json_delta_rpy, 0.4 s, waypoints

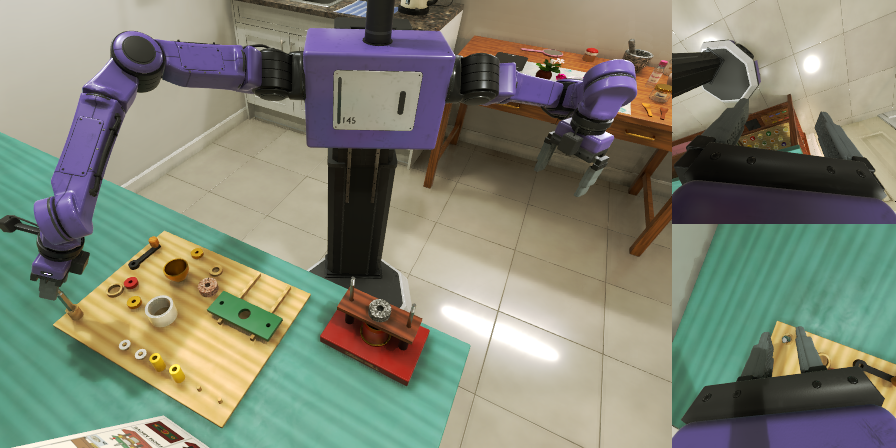R 509 -655 921, 3 -50 -87, -100 -6 0, 34. L 290 409 1051, 0 0 -100, 87 50 0, 94. Base. Camera 978 -98 1553, -72 1 -69, 0 100 2

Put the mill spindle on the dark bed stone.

{"right": {"position": {"x": 0.5, "y": 0.5, "z": -40.1}, "rotation": {"roll": -0.1, "pitch": 0.0, "yaw": 0.0}}, "base": {"forward": 0.2, "left": 0.0, "turn_left": 0.0}}
